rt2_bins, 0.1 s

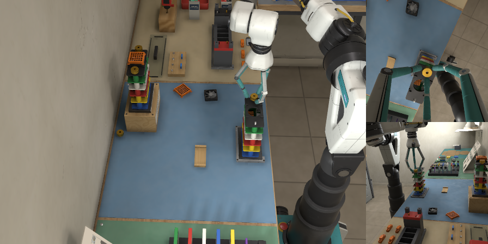R 268 -188 197, 0 0 -100, -99 16 0, 31, tips 0 -22 199, 19 12 200, -19 11 199. Base. Camera 435 868 1283, 5 -65 -76, -100 -4 -2

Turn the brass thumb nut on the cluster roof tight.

0 128 128 128 128 128 137 213 128 130 128 127 127 128 128 128 128 128 128 128
